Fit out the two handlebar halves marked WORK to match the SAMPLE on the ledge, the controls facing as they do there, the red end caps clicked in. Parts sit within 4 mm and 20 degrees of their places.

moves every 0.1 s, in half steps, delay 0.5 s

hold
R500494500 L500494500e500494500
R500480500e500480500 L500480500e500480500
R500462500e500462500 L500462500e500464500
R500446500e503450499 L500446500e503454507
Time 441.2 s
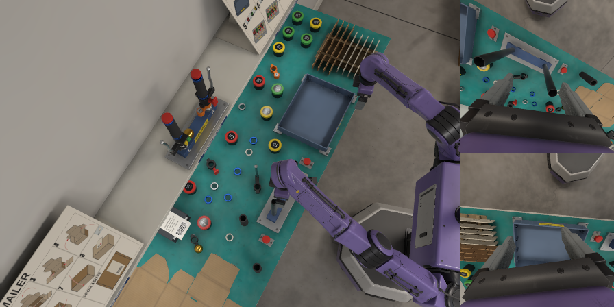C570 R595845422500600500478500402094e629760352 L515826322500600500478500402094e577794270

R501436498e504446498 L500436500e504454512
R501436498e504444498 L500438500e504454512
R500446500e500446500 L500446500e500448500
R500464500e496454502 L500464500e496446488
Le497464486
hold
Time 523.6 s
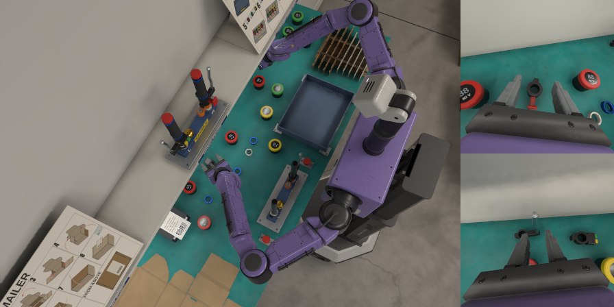C570 R483868482438574524537500593033e588781471 L441875368456564563582500558062e492814258

R490526505 L500524500
R497516501502500501500 L501512498
R500508500
hold
L500500500
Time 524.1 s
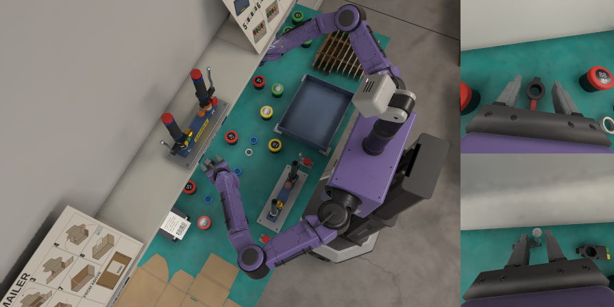C570 R474874485438575524537500593033e578785469 L440884371457564563582500557062e490817262

hold
R500500500500500500467 L500500500500500500460
L500500500500500500460
L500500500500500500460
L500500500500500500490
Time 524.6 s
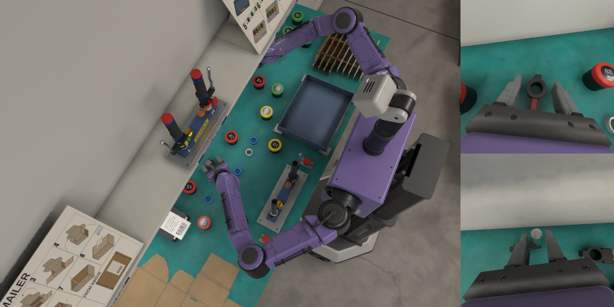C570 R473877486438574525537500593033e576788469 L440887370456564563582500557062e490819263

L500500500500500500490
L500500500500500500490
R500498500 L500498500
R501486498 L500484500
R503472502 L503468502
R510468507501498506500 L522450507500504500500
R520474513503498509500 L545438515500506500500
R532484521505498515500 L570426524500510500500
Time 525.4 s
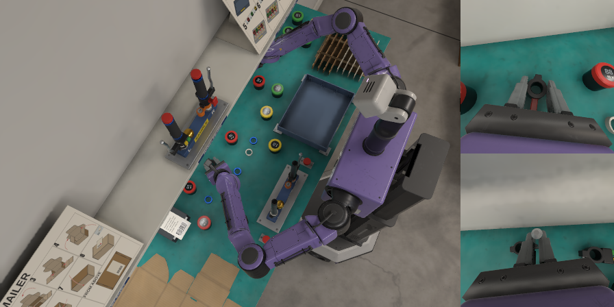C570 R473877486438574525537500593013e576788469 L440887371456564563582500557039e490819263

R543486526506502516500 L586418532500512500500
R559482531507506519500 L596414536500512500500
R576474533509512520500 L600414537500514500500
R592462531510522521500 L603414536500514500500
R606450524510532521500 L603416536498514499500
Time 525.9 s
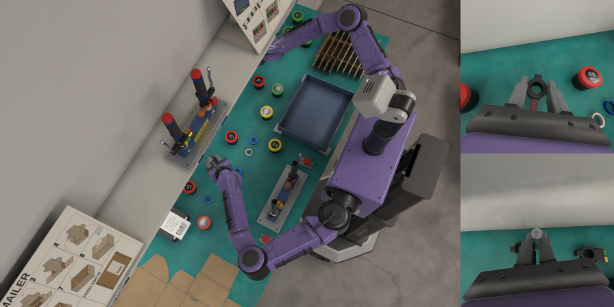C570 R475872487435572525536499593013e579786470 L444878372458564564584500555039e490816261

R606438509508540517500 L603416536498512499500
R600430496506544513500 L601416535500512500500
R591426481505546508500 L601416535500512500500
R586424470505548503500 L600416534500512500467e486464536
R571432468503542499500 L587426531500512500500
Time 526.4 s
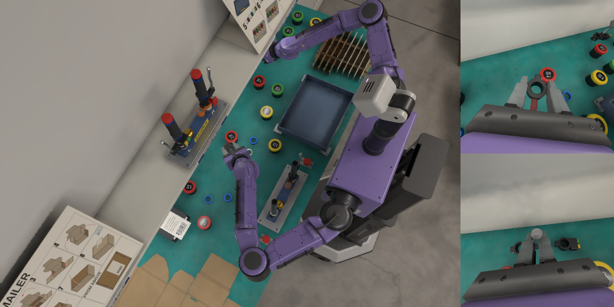C570 R490867494429561535544499590013e600793477 L465860379464564568588500547040e491809260

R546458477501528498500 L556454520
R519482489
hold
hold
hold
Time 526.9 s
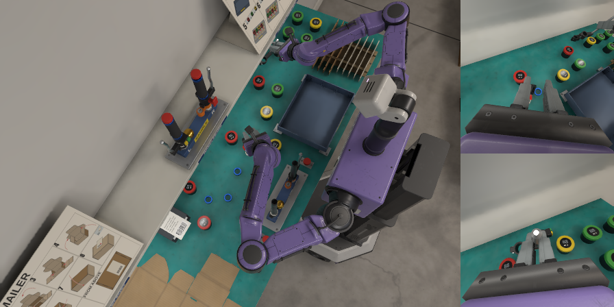C570 R511851491440553560570500571013e622799477 L487842387470564570592501539012e489801265

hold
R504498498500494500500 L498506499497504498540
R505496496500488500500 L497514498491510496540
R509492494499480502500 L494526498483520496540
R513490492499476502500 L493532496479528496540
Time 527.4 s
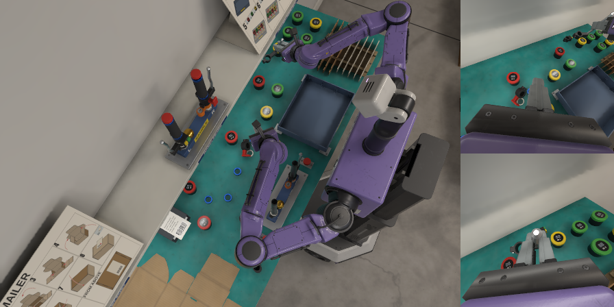C570 R515848489445553565576500565013e623798477 L492838389472564571593501537000e488799268

R518486488499472502500 L493534496476534496540
R520484484500472500500 L496532495475536498515
R522480481500468500500 L498528496475538498500
R524476478502466501500 L501526496477538499500
R530472472501462503500 L501522496477540502500
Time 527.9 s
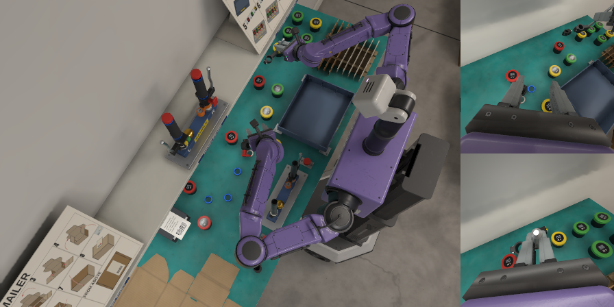C570 R516847488441553560571500570013e627802477 L491841388478569569596501530066e488798268

R535468468502460501500 L502520497478540505500
R538464463500456500500 L502520497480542506500
R538460460500454500500 L502520497480542506500
R538456456500452500500 L501518496480542509500
R537454450500452500500 L502516497480540509500
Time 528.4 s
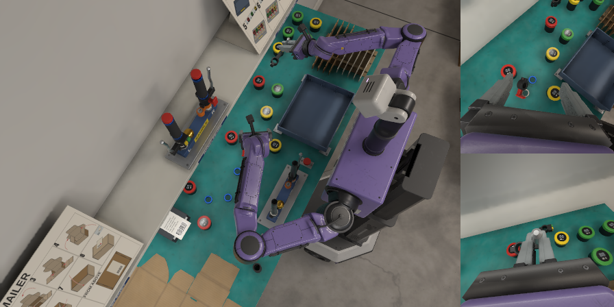C570 R520843484428554545553500585013e641821470 L491847388497581558600502502094e487797271

R538452446500452500500 L502516497482540510500
R536450440499452502500 L501516496483542511500
R535446435499452502500 L499516497485542512500
R534442426500452500500 L499516497484542513500
R531438420498452499500 L499516497486542515500
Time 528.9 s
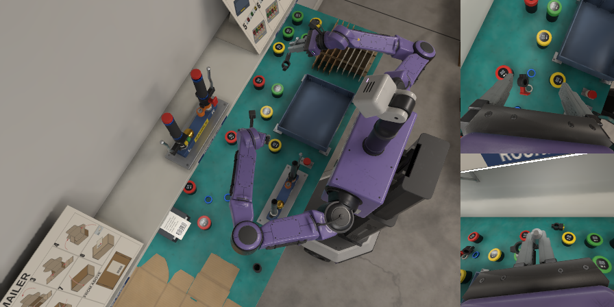C570 R529835476418553519522500597013e652834459 L491852387509589544595505471094e485795278

R527434410498452499500 L498516496487542516500
R522430400498452499500 L498516496489542517500
R514426390500452500500 L496520495489542517500
R505426382500454500500 L496520495489542517500
R498428379498456499500 L493522496491542518500
